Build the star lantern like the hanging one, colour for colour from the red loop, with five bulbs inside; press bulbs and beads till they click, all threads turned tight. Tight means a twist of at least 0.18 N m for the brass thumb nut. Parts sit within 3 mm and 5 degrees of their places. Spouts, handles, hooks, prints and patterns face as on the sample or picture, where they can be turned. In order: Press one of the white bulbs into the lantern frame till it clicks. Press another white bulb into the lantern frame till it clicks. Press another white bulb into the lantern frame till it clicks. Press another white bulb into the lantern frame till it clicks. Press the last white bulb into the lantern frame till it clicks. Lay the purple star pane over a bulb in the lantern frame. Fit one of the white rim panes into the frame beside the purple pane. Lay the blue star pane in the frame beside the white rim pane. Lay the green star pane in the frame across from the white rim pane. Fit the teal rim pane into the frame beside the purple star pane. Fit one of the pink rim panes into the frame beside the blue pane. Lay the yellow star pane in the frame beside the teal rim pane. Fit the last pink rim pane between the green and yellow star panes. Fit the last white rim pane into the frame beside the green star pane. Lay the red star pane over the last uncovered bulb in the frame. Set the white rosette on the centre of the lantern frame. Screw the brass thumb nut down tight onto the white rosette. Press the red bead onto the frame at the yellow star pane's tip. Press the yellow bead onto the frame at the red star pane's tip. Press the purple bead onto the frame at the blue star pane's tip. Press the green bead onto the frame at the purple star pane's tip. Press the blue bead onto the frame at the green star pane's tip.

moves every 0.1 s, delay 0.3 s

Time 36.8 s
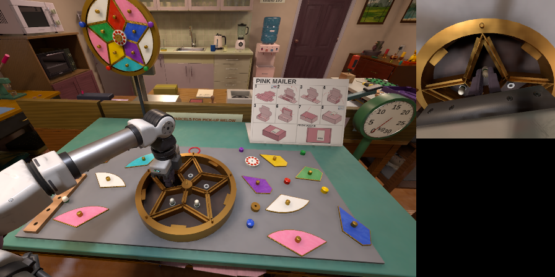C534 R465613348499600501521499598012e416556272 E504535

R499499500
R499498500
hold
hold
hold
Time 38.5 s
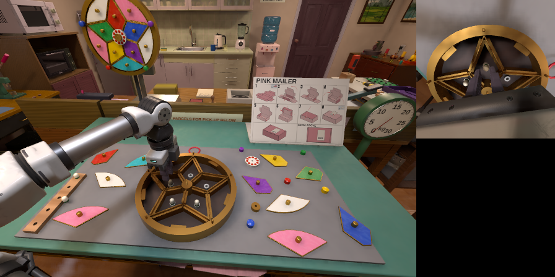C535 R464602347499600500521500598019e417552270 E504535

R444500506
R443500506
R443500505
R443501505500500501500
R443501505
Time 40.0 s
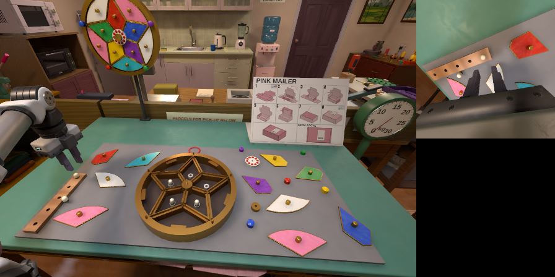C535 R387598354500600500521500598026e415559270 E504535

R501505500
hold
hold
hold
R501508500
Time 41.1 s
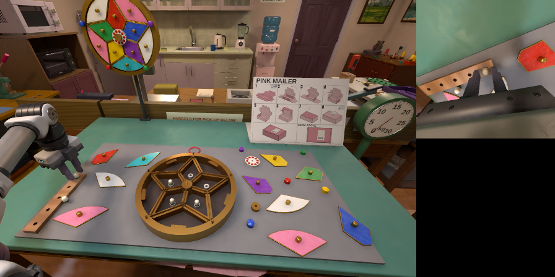C535 R382610354499600500521500598026e413565270 E504535

R500500500500500500474
hold
R500500500
hold
hold
hold
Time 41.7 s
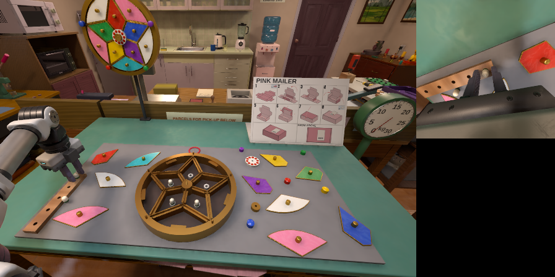C535 R382612354499600500521500598026e413566270 E504535

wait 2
R500493500
R501484500
R505471500
R512463500500501500500
R528465501500502500500
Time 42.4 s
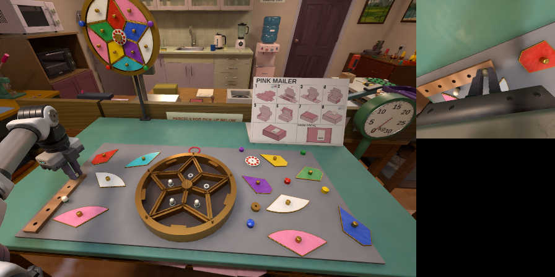C535 R382610354499600500521500598012e413566270 E504535

R544474502500503500500
R554486502499503500500
R557493501499503499500
R558498501500502499500
R559499501500502499500e501493497
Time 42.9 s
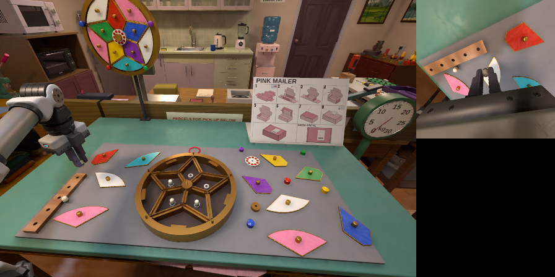C535 R395596355498600501524500597012e415558268 E504535

R559500502500503499500
R559500502500503499500
R559501502500503499500
R558500501500503500500
R558500501500503500500
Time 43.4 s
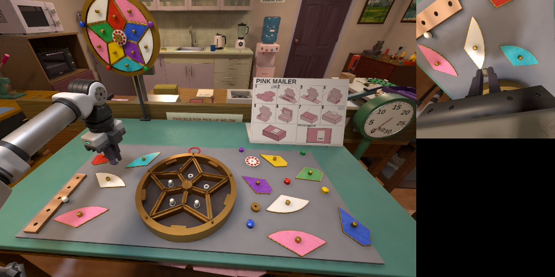C534 R424595356499600500528500596012e415554266 E504535

R558499502500503499500
R558499502500503499500
R558500502500503499500
R557501502500503500500
R553503501500503500500
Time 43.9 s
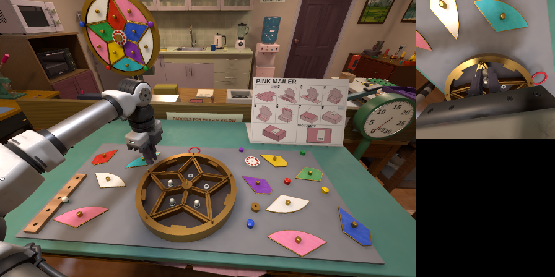C535 R454595356499600500533500594012e418552273 E504535

R543509501
R530515501500501499500
R516516501
R506513500
R501508499
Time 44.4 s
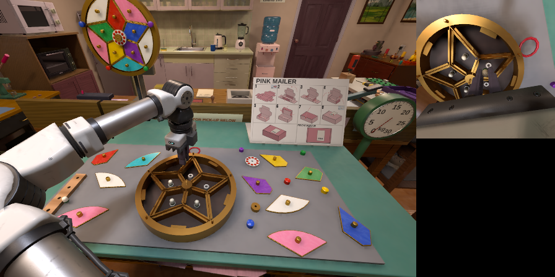C535 R477597357498600501537500593012e424549285 E504535

R499504500
hold
hold
R500500500
hold
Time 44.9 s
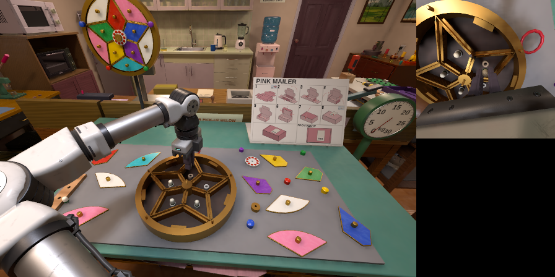C535 R482602357499600501537500593012e424552287 E504535

hold
R500508500
R500516499
R500521499
R500520499e499505500
R500518500
R500515500
R500513500
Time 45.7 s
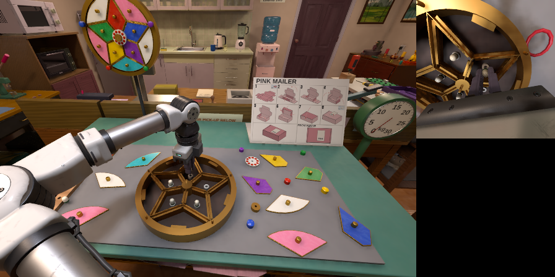C535 R482607357499600501537500593012e423554287 E504535

R500513500
R500517500
R499518500
R499511500
R499502500
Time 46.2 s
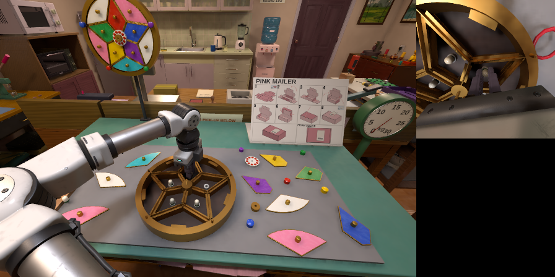C534 R482612358499600501537499593012e423555288 E504535

R499500500
R499499500
hold
hold
hold
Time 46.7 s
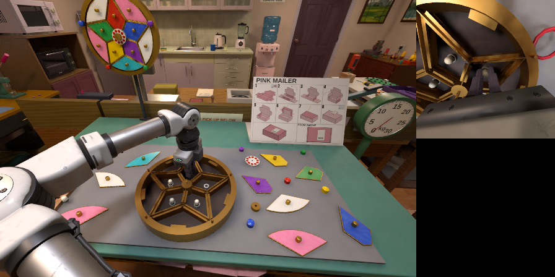C535 R482612357499600501537500593012e423555287 E504535

R499499500500500501510
R499499500499500500506
R499499500499500500500
hold
R501496500
R501490500
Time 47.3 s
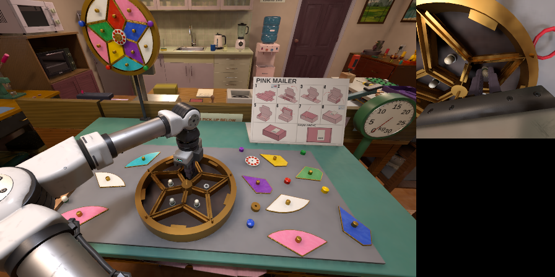C535 R482612357499600501537500593015e423555287 E504535

R498478500
R494465499
R482463496
R466474491
R452488487500500500507
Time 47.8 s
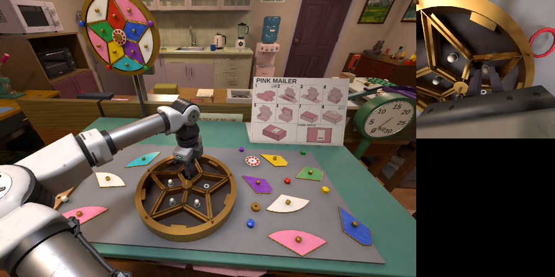C535 R481608357499600500537500593018e424553287 E504535

R446496485
R444499485
R444500485
R444501485
R444500484
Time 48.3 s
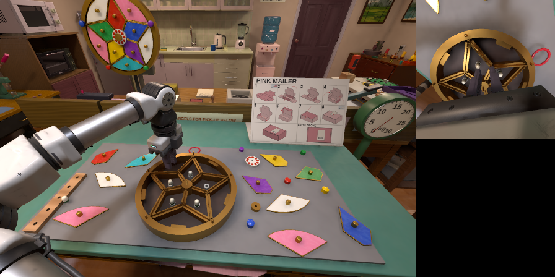C535 R464597352499600500537500593018e419551274 E504535

R444500485
R444500485
R444501485
R445501485
R445501485
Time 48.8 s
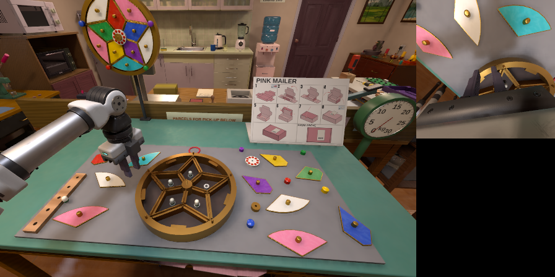C535 R436596344500600500537500593025e413555258 E504535

R444501485
R445503485500500501500
R447507485
R456513488
R468520492
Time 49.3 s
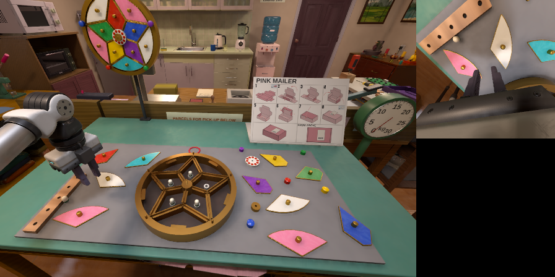C535 R408597337500600500537500593025e411559248 E504535

R482521496
R493517498
R499510499
R500505500
hold
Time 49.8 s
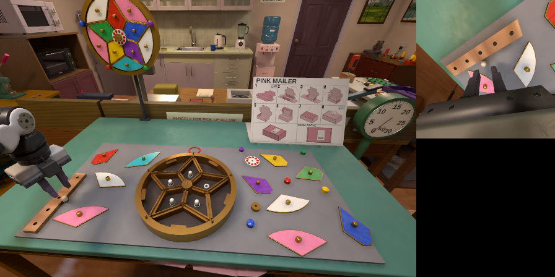C535 R388604331499600500537500593025e410564245 E504535

hold
hold
R499506500
R498513500
R498516500
R499513500
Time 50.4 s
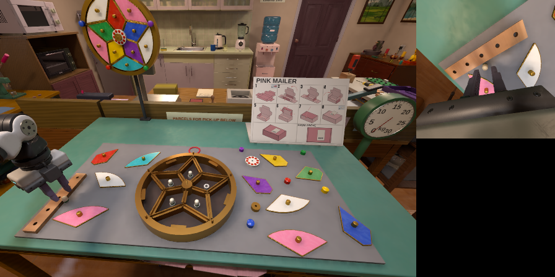C535 R388606331499600500537501593025e410565245 E504535

R500507500
R500503500
hold
R500500500500500500474
hold
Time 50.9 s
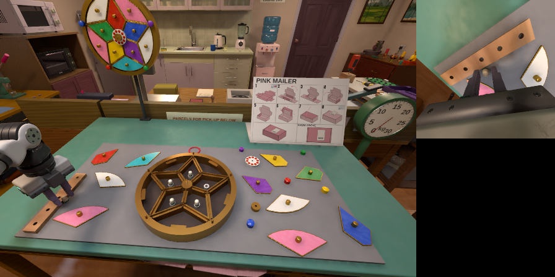C535 R387612331499600500537501593025e409568244 E504535

hold
hold
hold
hold
hold
hold
